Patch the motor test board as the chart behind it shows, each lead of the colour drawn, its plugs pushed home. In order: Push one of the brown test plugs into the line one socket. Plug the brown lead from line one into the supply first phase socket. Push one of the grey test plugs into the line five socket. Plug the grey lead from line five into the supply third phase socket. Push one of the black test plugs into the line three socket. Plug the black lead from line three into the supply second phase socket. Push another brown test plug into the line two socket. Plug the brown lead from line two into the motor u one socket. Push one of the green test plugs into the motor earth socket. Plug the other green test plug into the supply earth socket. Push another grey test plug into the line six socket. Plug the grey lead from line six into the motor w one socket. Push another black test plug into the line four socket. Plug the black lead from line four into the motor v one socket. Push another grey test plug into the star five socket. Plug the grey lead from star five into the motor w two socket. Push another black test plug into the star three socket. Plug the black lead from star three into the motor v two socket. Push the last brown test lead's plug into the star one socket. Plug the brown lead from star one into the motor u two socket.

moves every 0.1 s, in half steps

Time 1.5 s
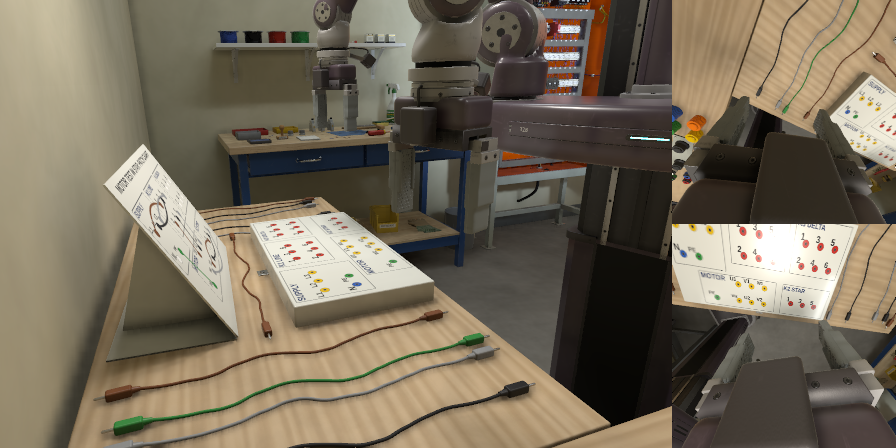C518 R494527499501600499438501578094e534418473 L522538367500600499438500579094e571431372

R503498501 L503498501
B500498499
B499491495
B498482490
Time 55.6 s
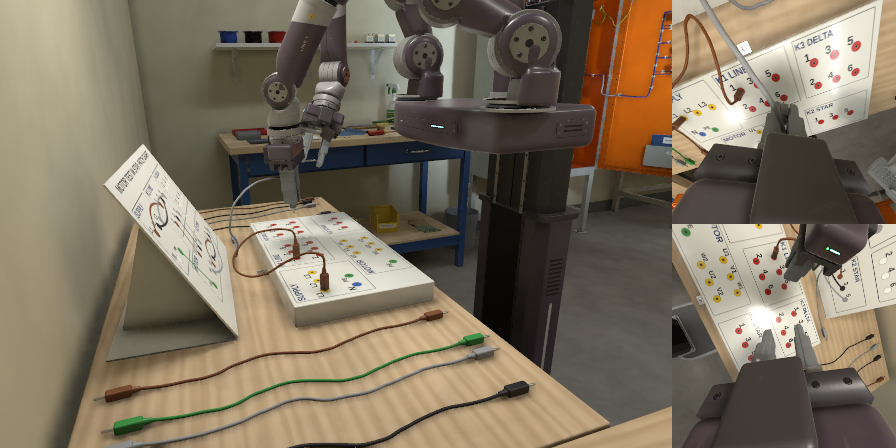C518 R477548511475587457408465483030e502430539 L468564480503600506520494598012e507449468

R422508550561482519500 L473564486479498508500
R414506555557488512500 L488548491490500506500
R406506557551494507500 L498528497
R400506559542500500540 L502512499
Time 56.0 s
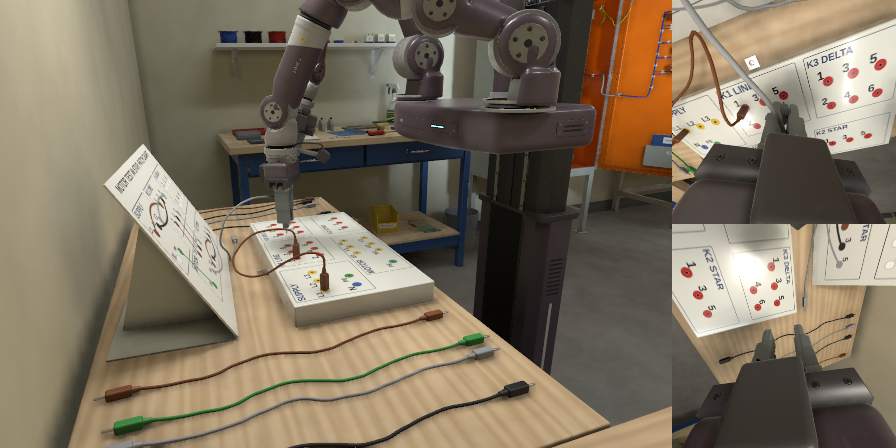C518 R461550521470594485413467464030e503430535 L465573479500600499520501598012e504458471

R396506561535506493540
R393506563528508488540e423528505 L502500499
R395510559517508482525 L502500499
R406520550508508479500
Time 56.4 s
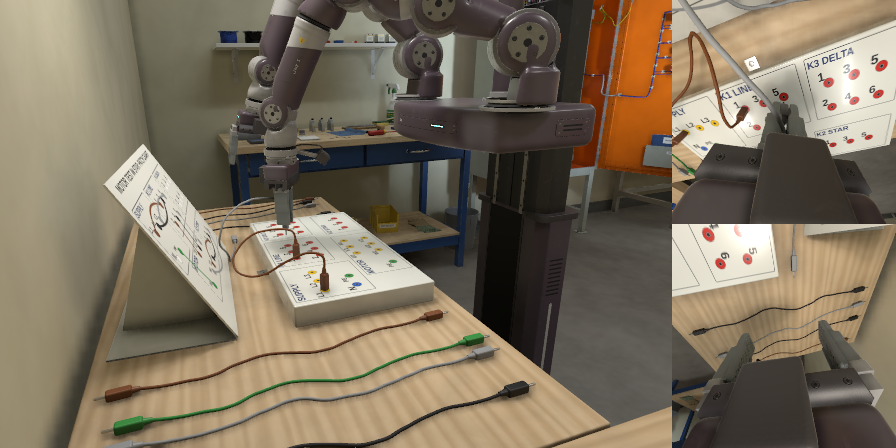C518 R437553535482598506408485463094e488436536 L464574478499600499520501598012e503459471

R423540542499506475500
R438558533493502476500
R454570521490500480500
R472564512492498486500
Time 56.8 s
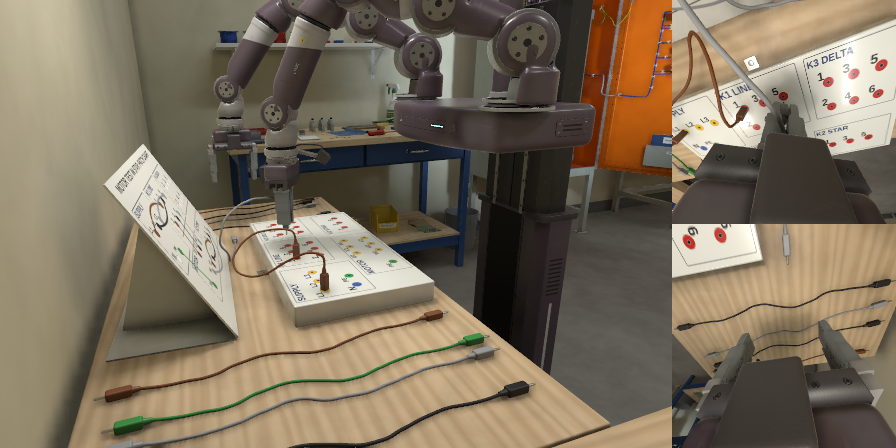C518 R425566541499600501407500464094e474454542 L465574479499600499520501598012e504458471

R485544507496498493500
R492524502499500498500
hold
R501502497
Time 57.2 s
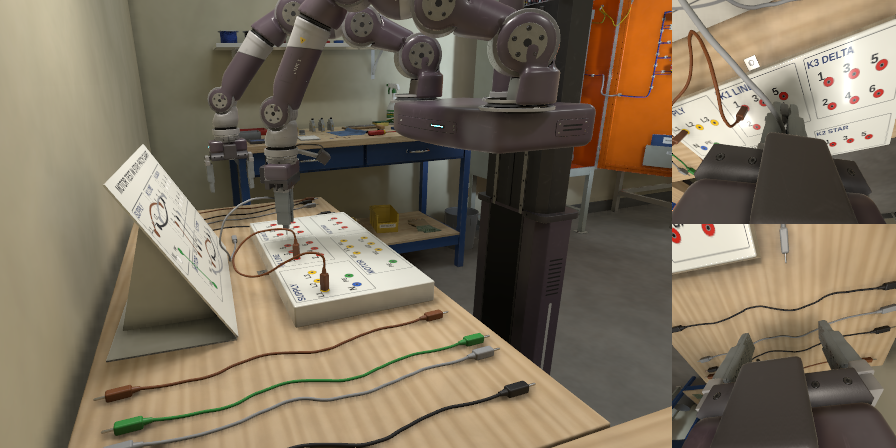C518 R423570542502600500407502464094e471463543 L465574479499600499520501598012e504458471

hold
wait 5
R503496498
hold
hold
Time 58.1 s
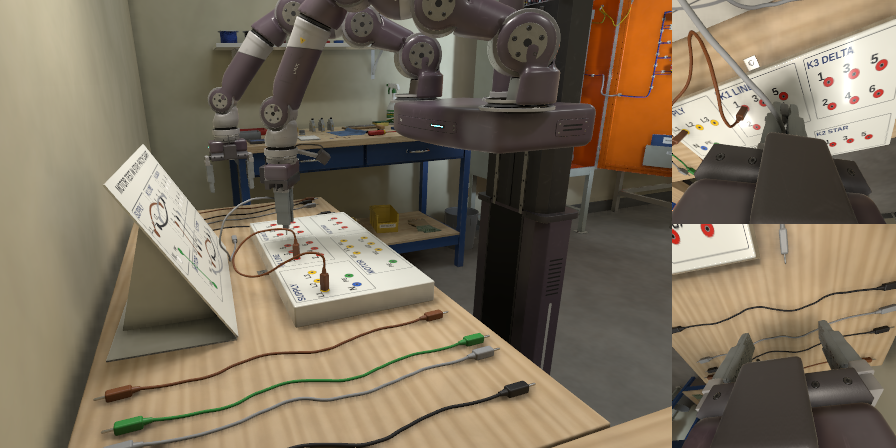C518 R423570542501600500407501464094e471462543 L465574479499600499520501598012e503458471

hold
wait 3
R505498485500502500460 L503510498499500498500
R508498467500506500460 L504524495
R512498439500510500460 L504528495
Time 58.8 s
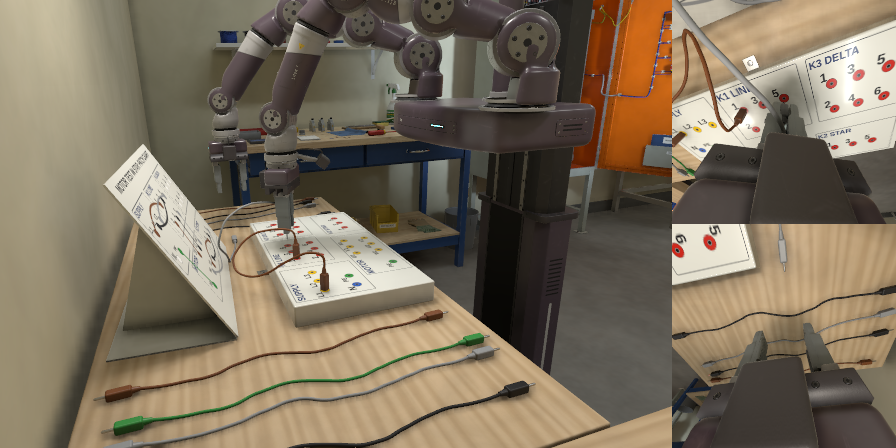C518 R424571537501600500406501467042e471462541 L465577478501600499520501598012e503461471

R515502416500512500471 L502522496
R517518405500514500500 L502518499
R518536410498514501500 L500514500
R513552429498510501500 L500510500
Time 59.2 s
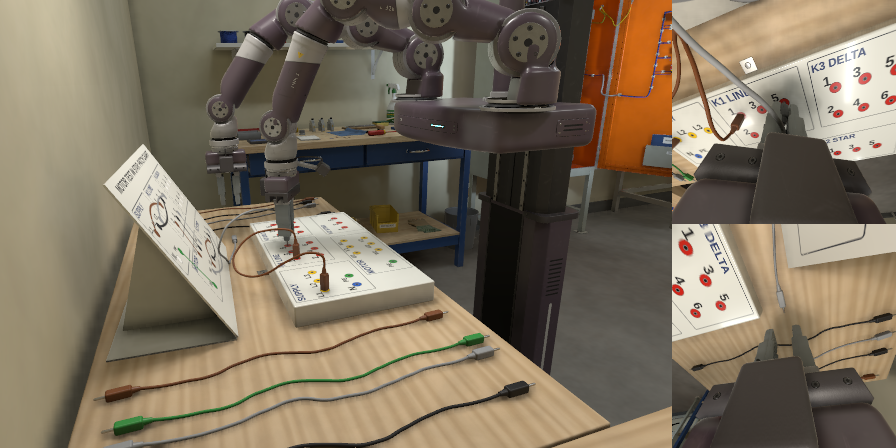C518 R427576519501600500403501476025e472465530 L465581478501600499520501598012e502464471

R510560452
R506550471500502500500 L501504497
R504532484
R503514493
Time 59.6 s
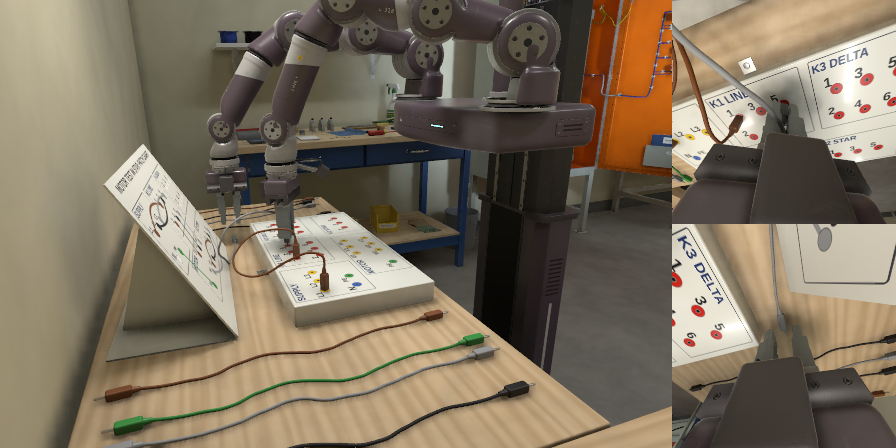C518 R427585513501600500403501478025e471474525 L465582478501600499520501598012e501465471

R503504498
hold
hold
hold
R501506506500498500506 L502508499
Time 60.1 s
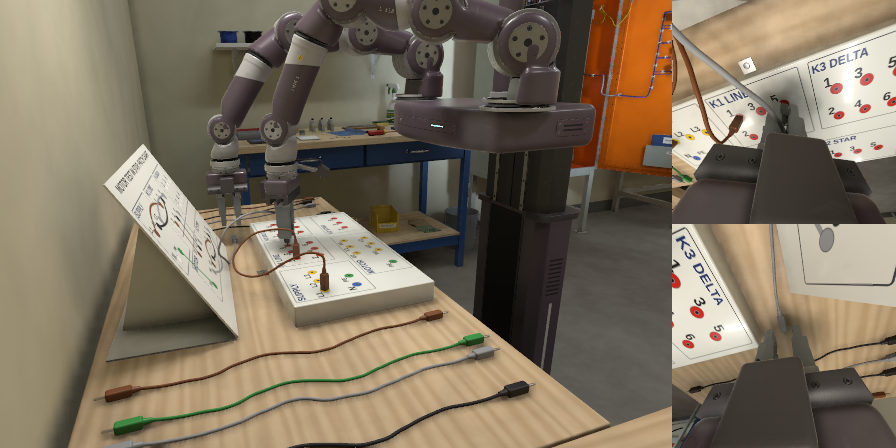C518 R428586514501600500403501478025e471475525 L465582478501600499520501598012e501465471

R499516514501496502500 L502516499
R498528524501496502500 L502520499
R496536528501496502500 L502520499
R498540520500496500500 L502518499
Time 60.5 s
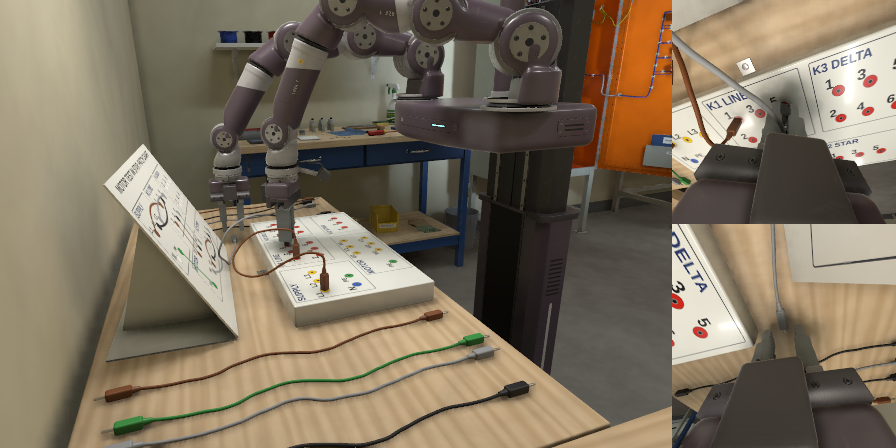C518 R427592519501600501403501474031e469480528 L465583478500600499520501598012e501467472

R497538507 L502520499
R498528501
R498516501
R500506500
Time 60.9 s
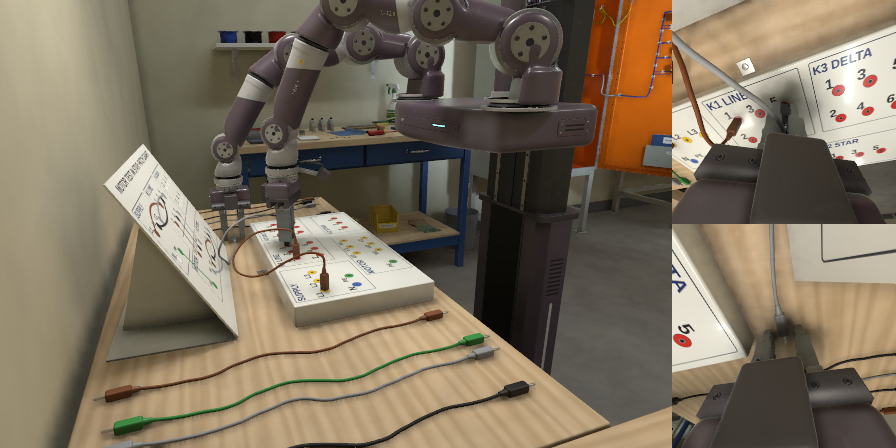C518 R427598519501600500404501474031e469486528 L465583478500600499520501598012e501467472

R499502498
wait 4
R498500501
R497502499
R497502499
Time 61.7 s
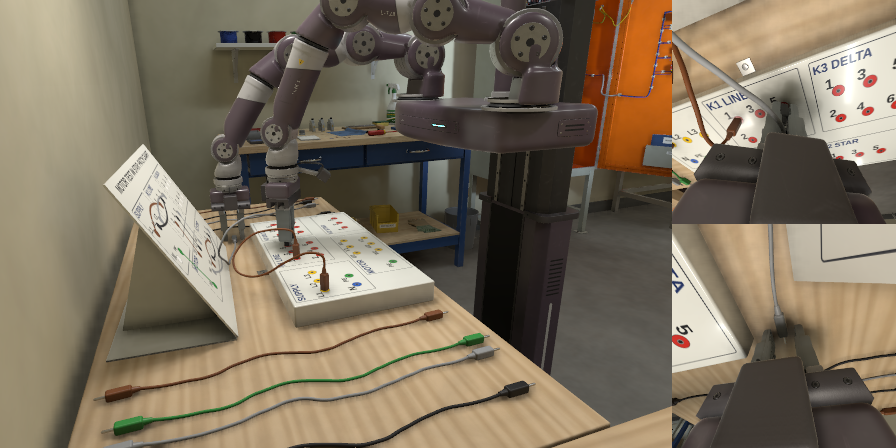C518 R427598519501600500404501474031e469487528 L465583478500600499520501598012e501467472

hold
hold
R497502499501500502469 L502508499
L503500498
L503498498
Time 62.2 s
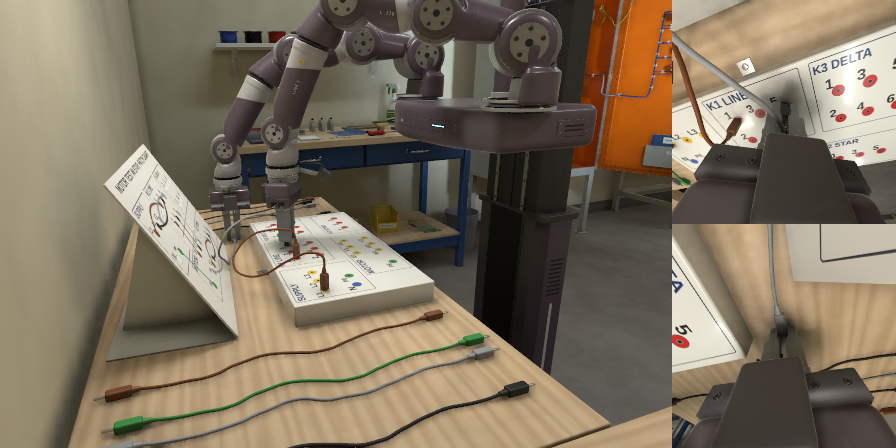C518 R427598519501600501404501474012e469486528 L465583478500600499520501598012e501467472

hold
hold
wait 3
L502498499500500500512
hold
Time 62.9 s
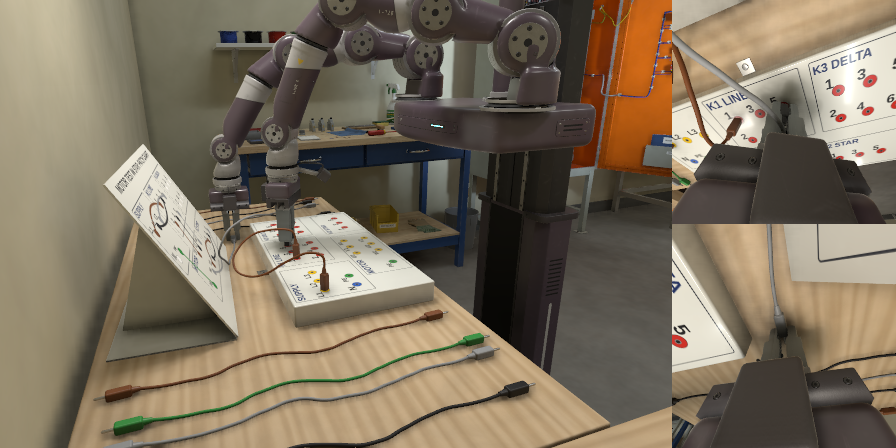C518 R426598519501600501404501474012e469486528 L465583478500600499520501598017e501467472

hold
L502498499
R502496499 L502492499
R502484499 L502484499
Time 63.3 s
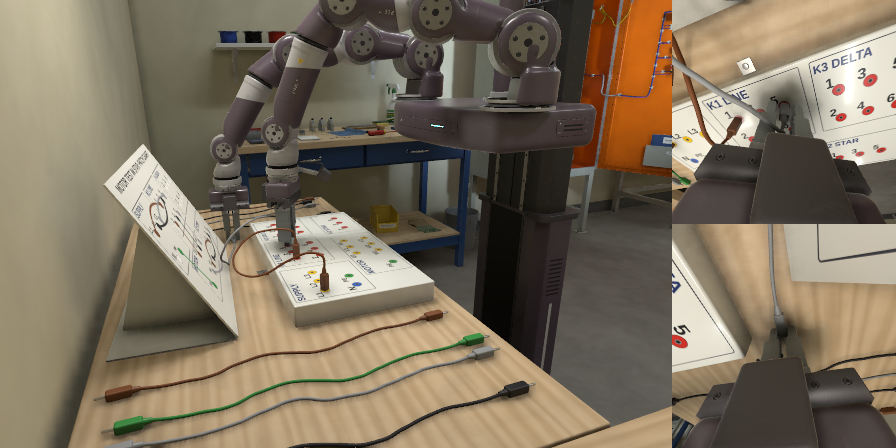C518 R426598519501600501404501474012e469486528 L465583478500600499520501598024e501466472

R504462500501500506500 L502468499
R506436499507500515500 L503448501
R516418495509498523500 L507430500
R531410490508498528500 L513420499504500500500
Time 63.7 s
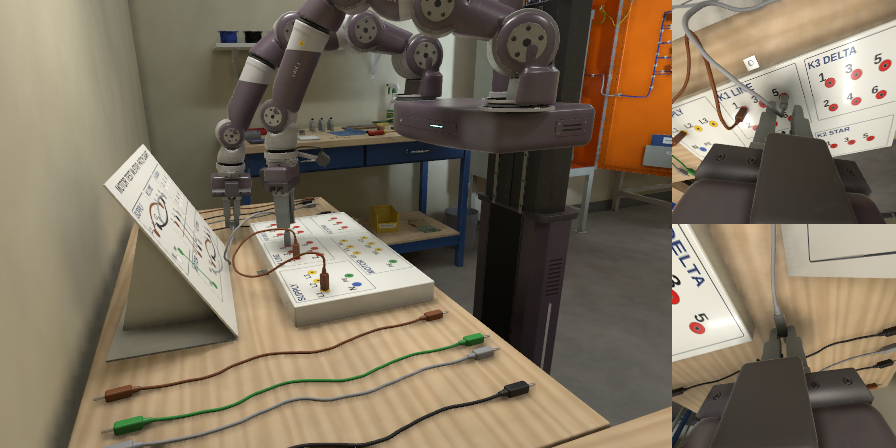C518 R427586519490599504404492473012e472471526 L465573478500600499520501598024e504458471

R550410479496498528500 L527416498512500497516
R567416468484498524500 L540416497520500495500
R579422464471498518500 L555418497529500494500
R587424461462500511500 L568418496537500492500
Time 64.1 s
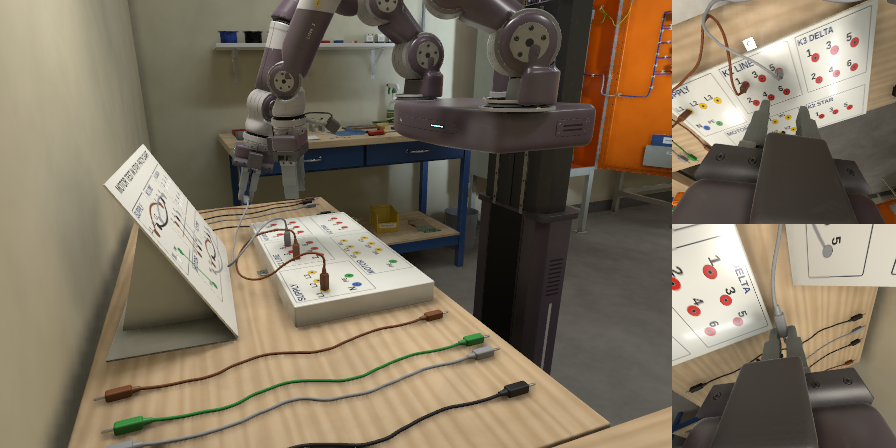C518 R439568514472596494408472474012e485450526 L473556478502599513519487597040e512442465

R589428462455504506500e539422525 L575420496541500491500
R594436459449506501500 L576420498541500491500
R598448457446506493500 L572424498540500489500
R602460456444508485500 L567430502537500492500
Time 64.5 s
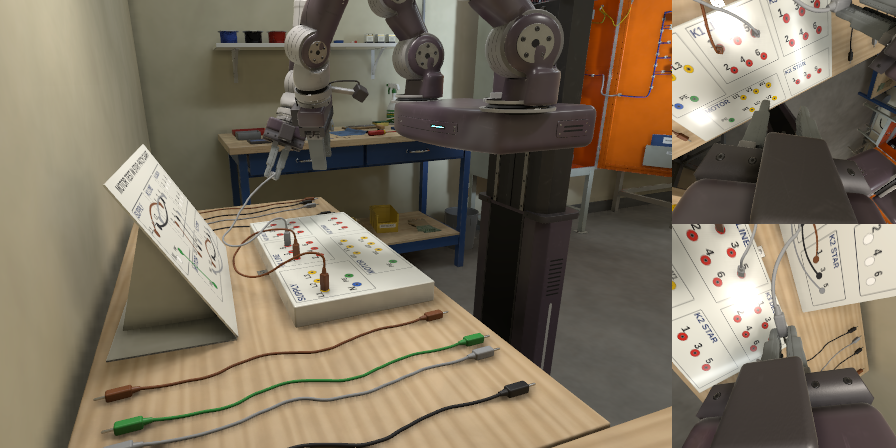C518 R458554505469588464407464490012e493436531 L488539478508591540518459589040e523429455

R608476455443510479500 L551450507531500493500
R613488455440512471500 L530476515522502494500
R608494458442514467500 L512502520514502496500
R595496463449514466500 L498520524
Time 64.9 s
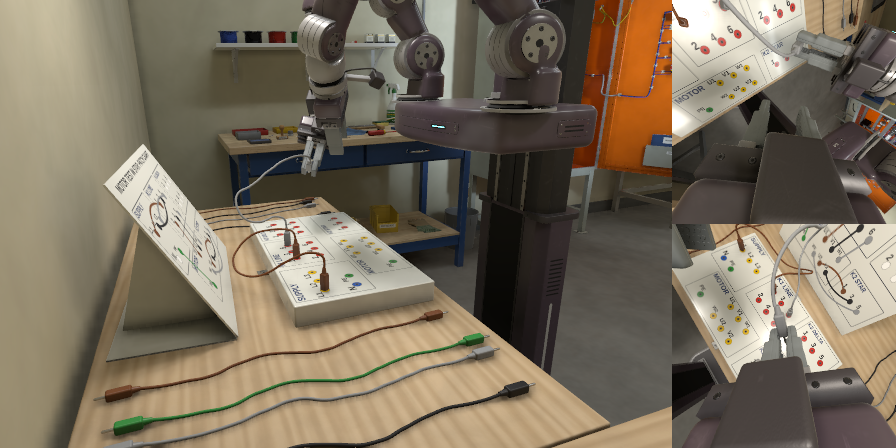C518 R481551496479572433402482511012e490440535 L495533480511583555517444581040e526427452

R574496471460510473500 L493524523
R550496481472506482500 L495518515
R527496491484504489500 L499510505
R512498497 L501502502
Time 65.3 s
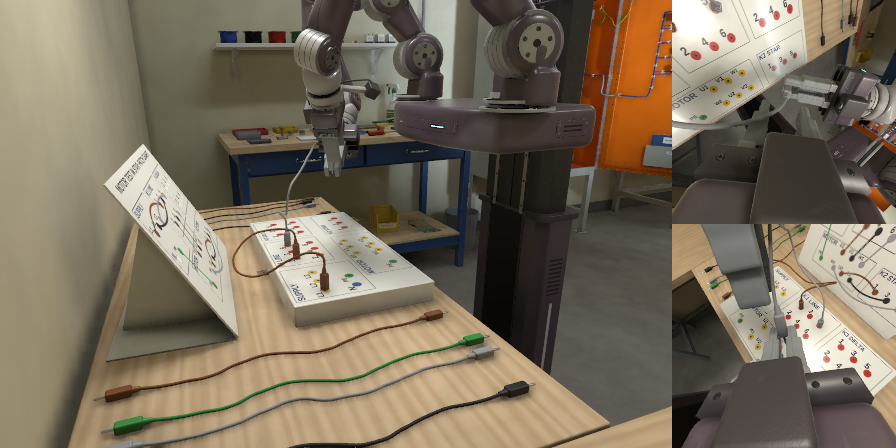C518 R492550492485559421402500518012e485448536 L494537484511583555517444581040e522430453

R504500500
hold
R502500499
hold
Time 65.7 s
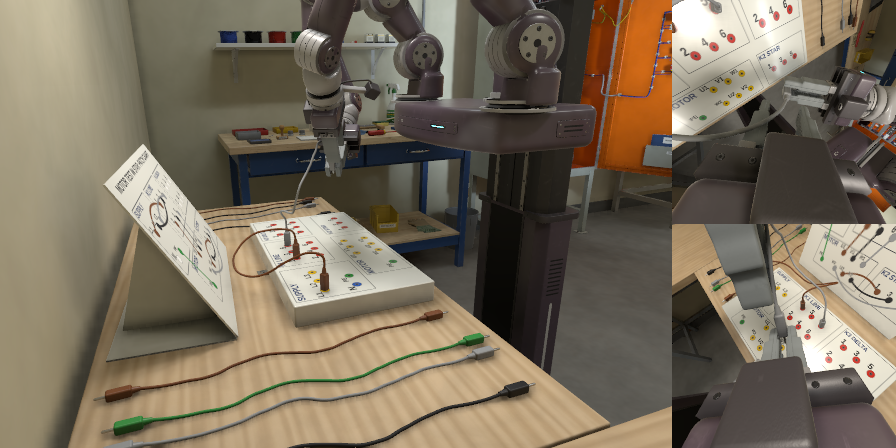C518 R492550492485558420402501519012e485449536 L493537484511583555517443581040e522430453

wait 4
R504498500
hold
hold
R503500501
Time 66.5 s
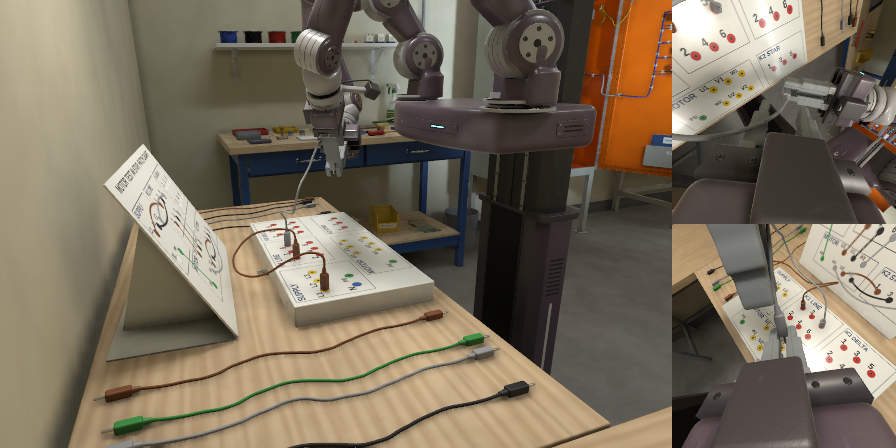C518 R492550492485558420402501519012e485449536 L493537484511583555517443581040e522430453

hold
L503500501
L500504504
L496510509
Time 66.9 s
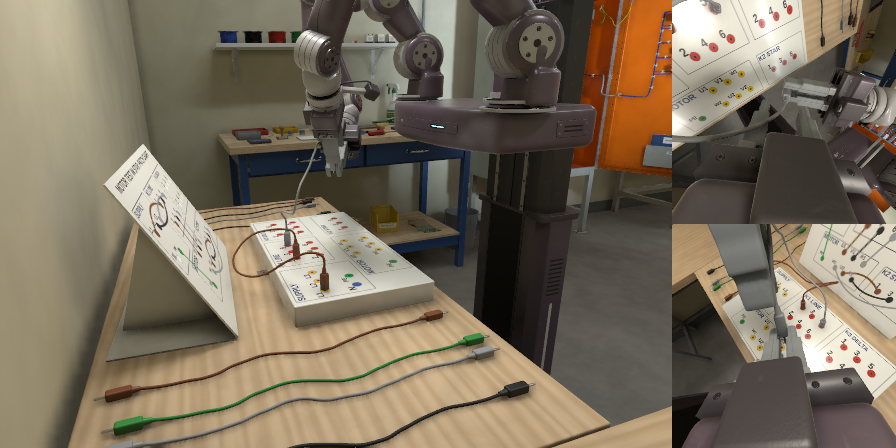C518 R493550492485558420402501519012e485449536 L493538484511583555517443581040e522430453

L494520518502500499500
L493528523
L493528523
L497524518
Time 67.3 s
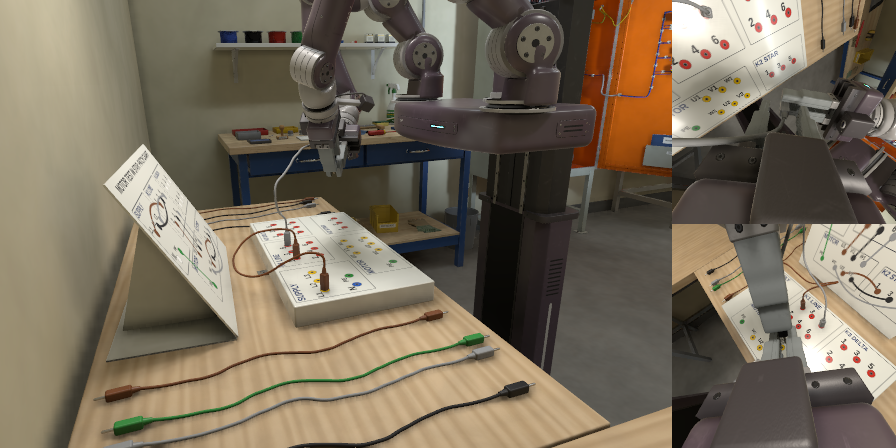C518 R492550492485558420402501519012e485449536 L491543489512582556516443580040e517435456

L500516512
L501508506
L502502503
hold
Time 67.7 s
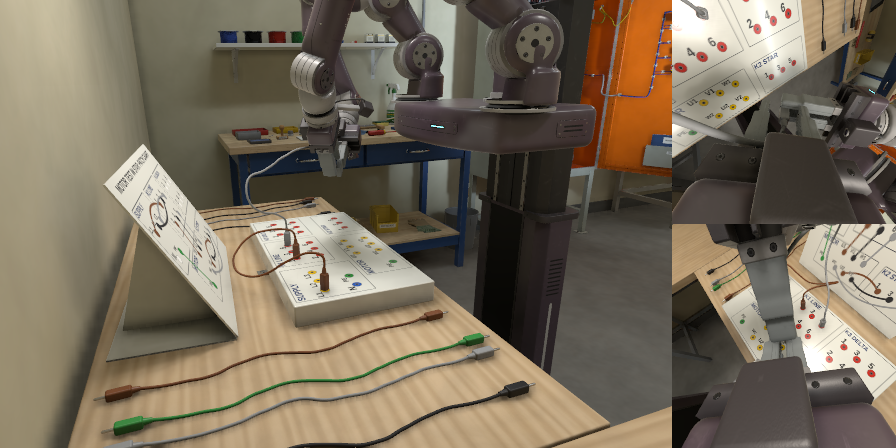C518 R493550492485558420402501519012e485449536 L491545490512582556516443580040e516437457

hold
L502498499500500500460
hold
hold
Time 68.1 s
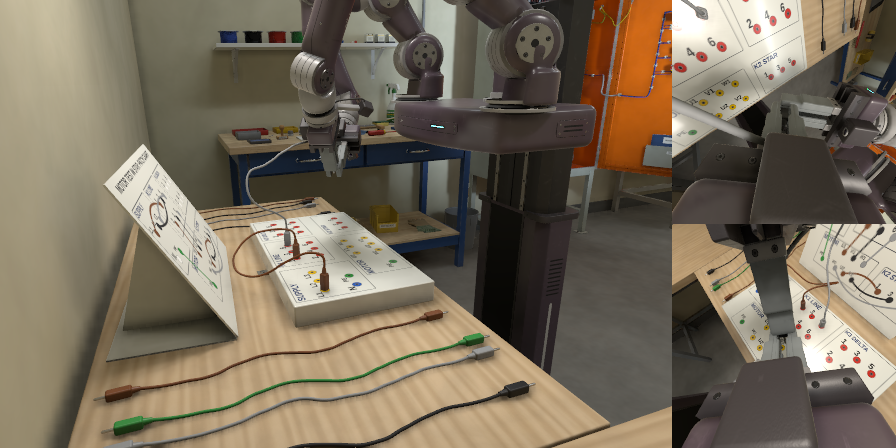C518 R492550492485558420402501519012e485449536 L491545490512582556516443580012e516436457

hold
hold
hold
R503496501498500501518
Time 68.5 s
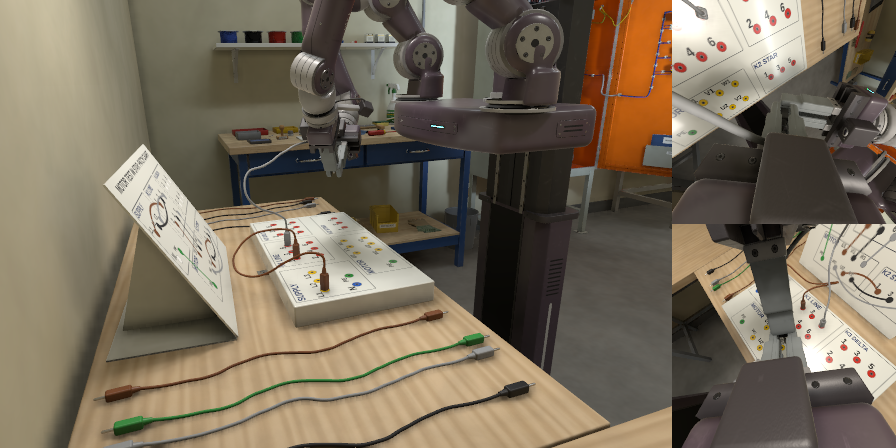C518 R492550492485558420402501519012e485449536 L491545490512582556516443580012e516437457

hold
hold
hold
R502496503
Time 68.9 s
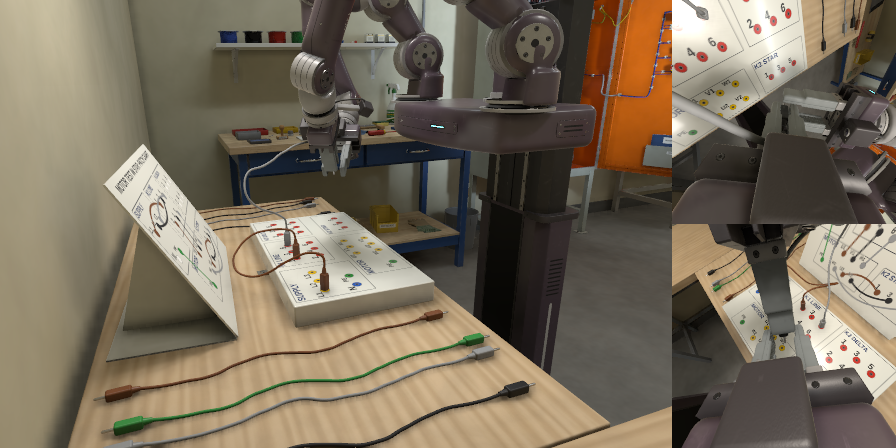C518 R492550492485558420402501519030e485449537 L491545490512582556516443580012e516437457

R505490511
R503486528504504500500 L501500495498500501500
R498486550512508500500 L500504484494500501500
R488496573521516499500 L494510464485500502500
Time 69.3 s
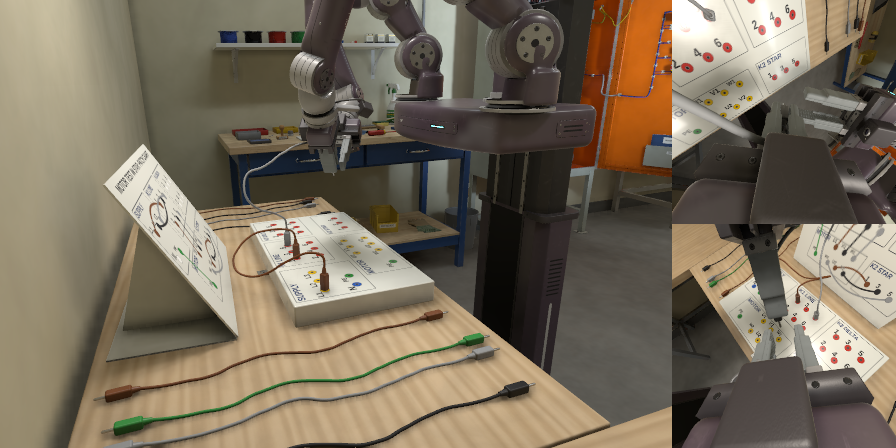C518 R492547500482562424403500523030e487445543 L491546488511584554516445582012e516437457

R474514591533526496500e536460544 L490516441477500505500
R466532602542536493500e538464528 L483522419469500507500
R468544613549542489500 L479528400462500507500
R478548618550546481500 L478530391458500507500
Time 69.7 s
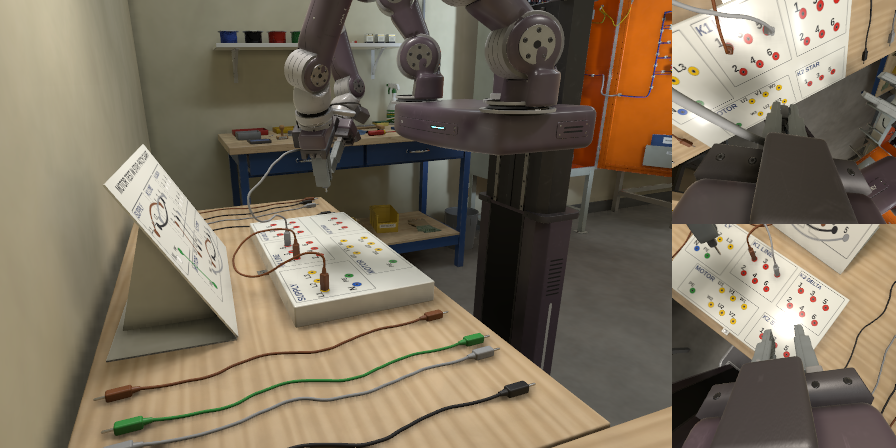C518 R485555522470582452412495546030e493439551 L486551470508594533518466592012e516437453

R489548624548550475500 L477532390457500510500
R496548624542552472494 L478534399460500508500
R499546622535556469500 L482540408465500507500
R501554614529558466500 L485550422471500506500
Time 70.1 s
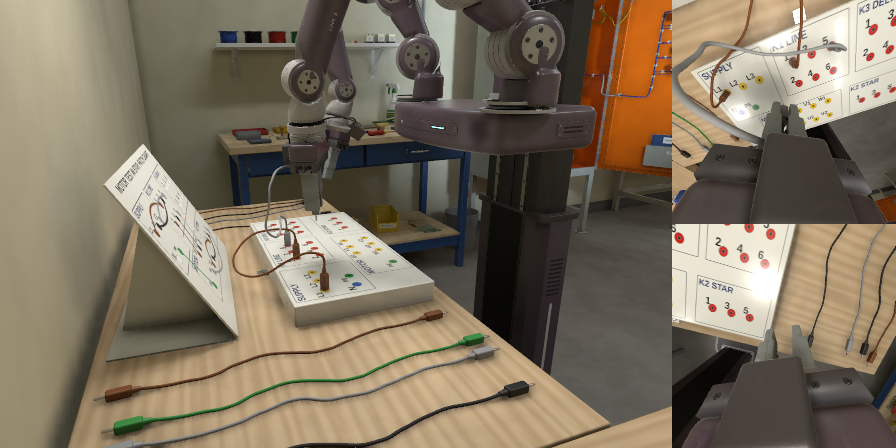C518 R484565547477596486434495575024e494439556 L482560450503600508519491598012e514440449

R502564599523556465500 L489558439480500505500
R503572578515550467500 L492560456486500504500
R504576556508540471500 L495554473
R502566538506528480500 L501540486
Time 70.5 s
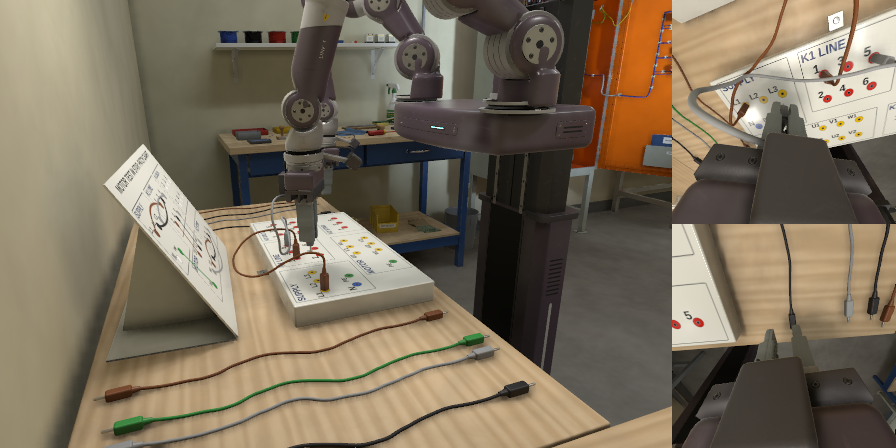C518 R484581562498600499460500592024e486451563 L480572442501600500519500598012e508449446

R502546522504516488500 L504522495498500501500
R502524511 L503510498
R502508503
hold
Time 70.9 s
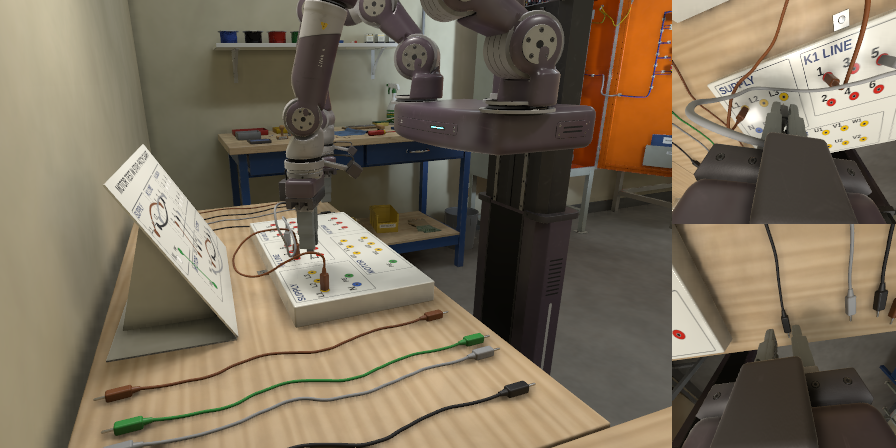C518 R484585565501600500465500594024e484458565 L480574441501600500519500598012e507452446

hold
L502500499
hold
hold
hold
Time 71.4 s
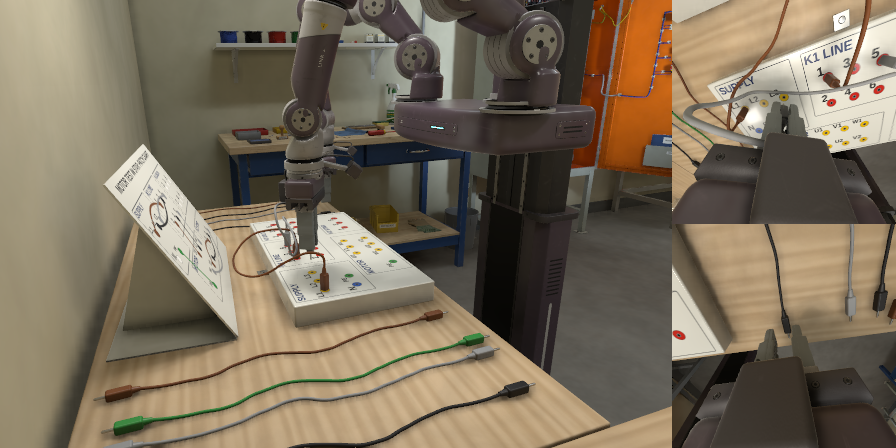C518 R484585565501600501464500593024e484458565 L480574441501600500519500598012e507452446

R509506504500502500500 L504510500
R518516506 L506524499498500501500
R522528510 L504528500
R526536512498500501500 L502522499
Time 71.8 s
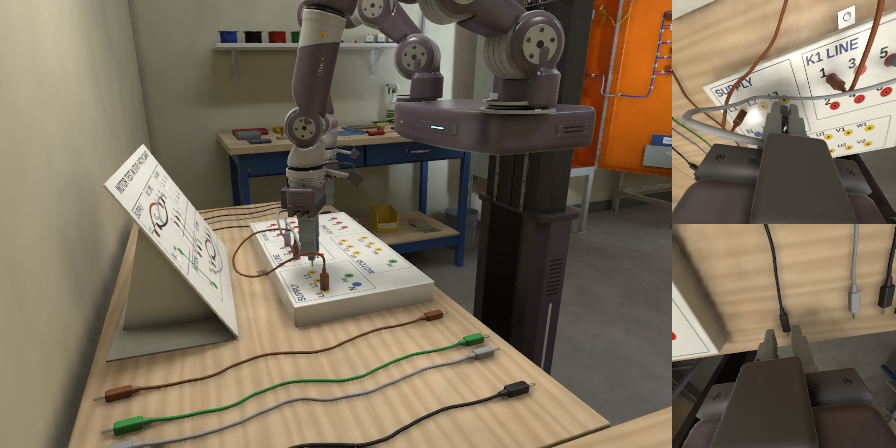C518 R486588566501600500465500594024e483461567 L480577441501600499520501598012e505456446

R521538508 L502518499
R509534504 L500514500
R504526500 L500510500
R503516498
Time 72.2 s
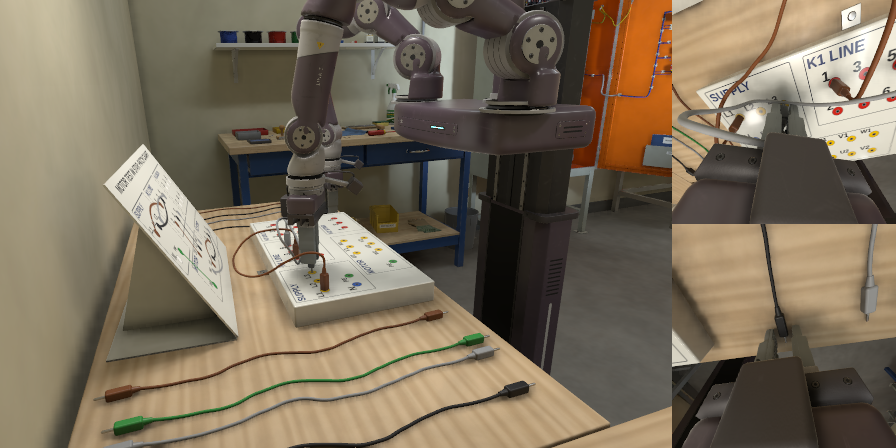C518 R489597567501600499465501594024e482469570 L480581442501600499519501598012e504459446

L502502499
hold
hold
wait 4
R499498498
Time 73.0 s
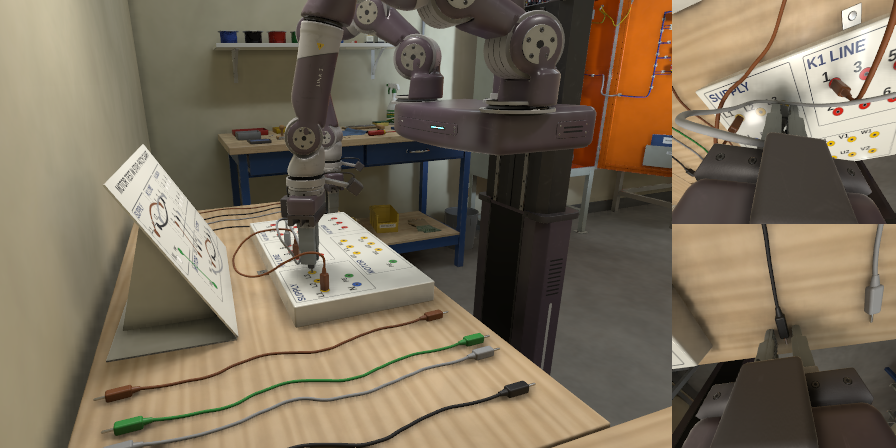C518 R489597567501600500465501594024e482470570 L480582442500600499520501598012e504459446

hold
hold
hold
L503510498
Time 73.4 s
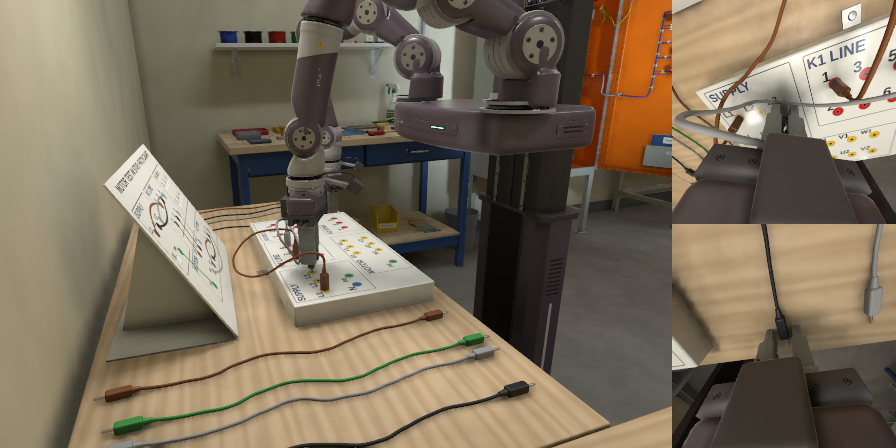C518 R489597567501600500465501594024e482470570 L480582442501600499519501598012e504459446

L504518500
L504520500
L504520500
L504516500
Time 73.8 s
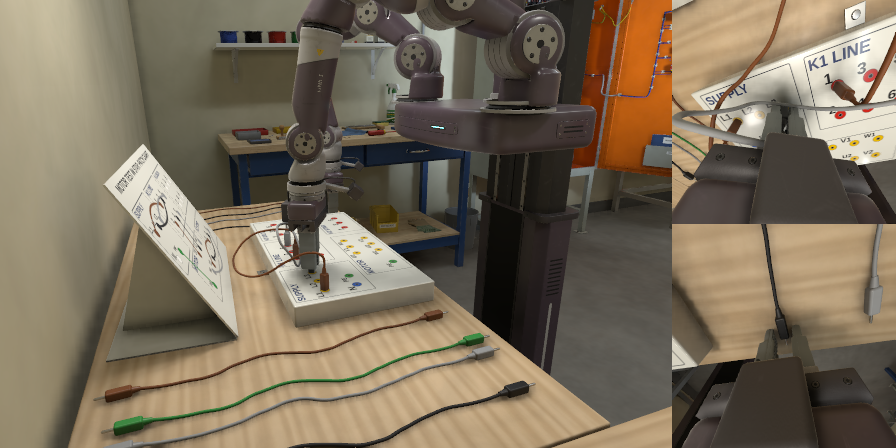C518 R489597567501600500465501594024e482470570 L480584442500600499520501598012e503461445

L504518500
hold
hold
hold
R501498497500500500476 L504508500
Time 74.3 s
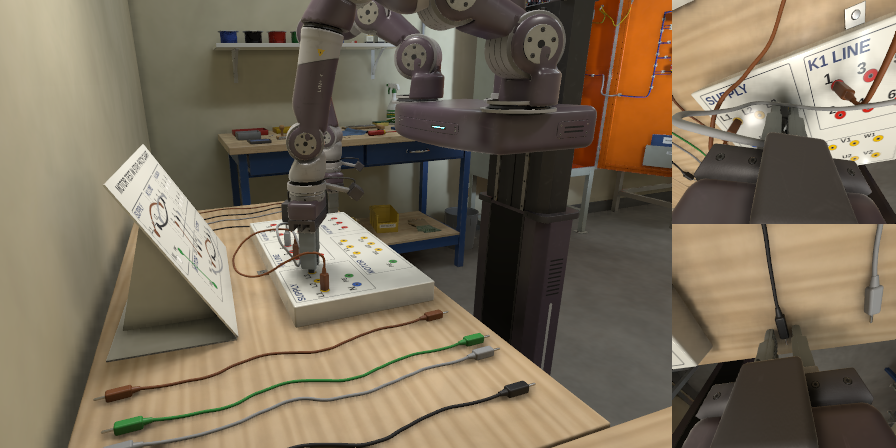C518 R489597567501600500465501594022e482470570 L480584442500600499519501598012e503461445

L504500500
L504496500
hold
R503498501
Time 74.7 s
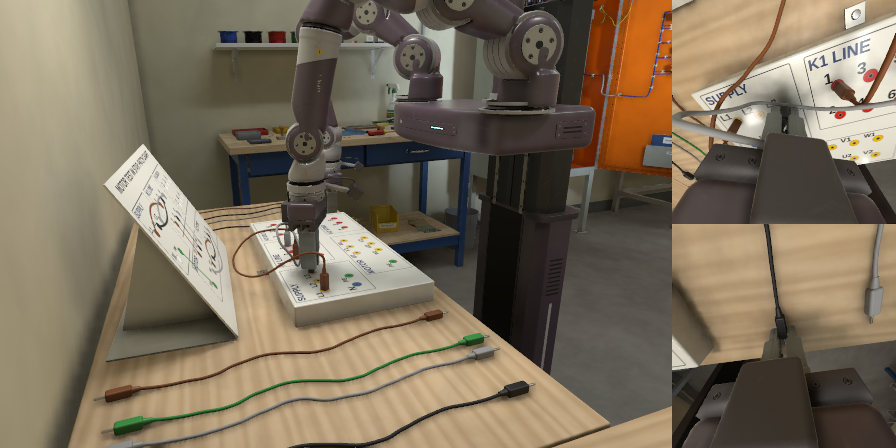C518 R489597567501600500465501594012e482470570 L480584442500600499519501598012e503461445

hold
hold
hold
L504496500502500499512
hold
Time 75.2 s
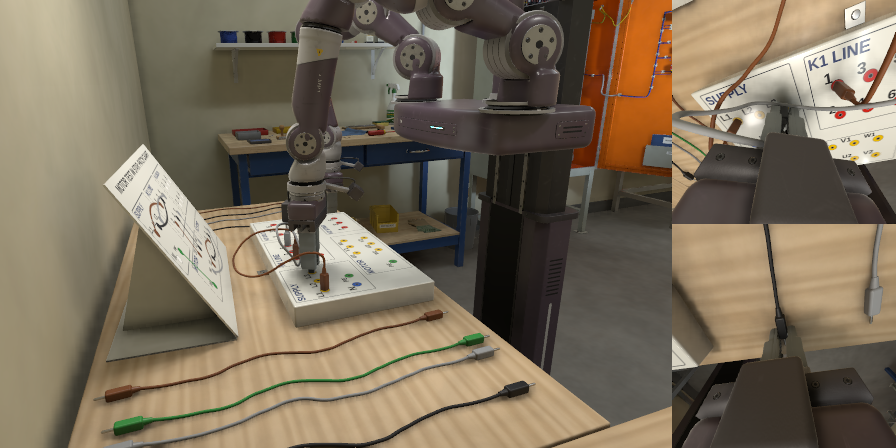C518 R489597567501600500465501594012e482470570 L480584442500600499520501598024e503460445

hold
hold
R502492499 L502496499
R502482499 L502492499
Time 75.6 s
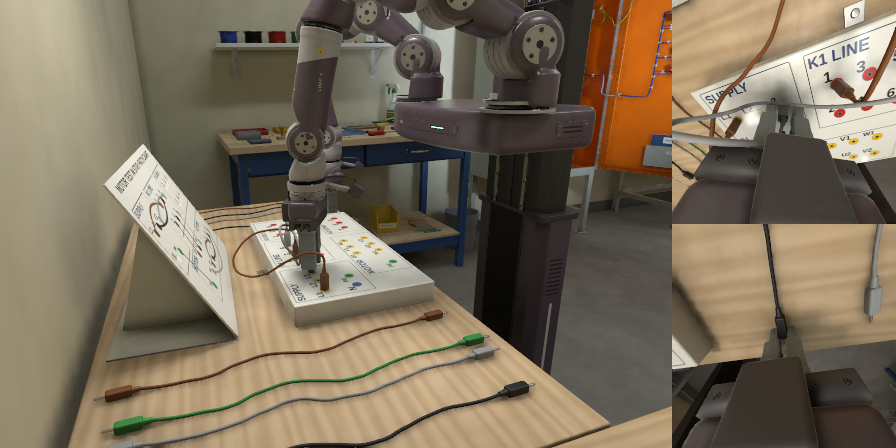C518 R489597567501600499465501594012e482470570 L480583442500600499519500598024e503460445

R500462500499498505500 L502480499
R499440503497496514500 L502466499
R495420508491496524500 L504454500
R492404514484496535500 L503448501
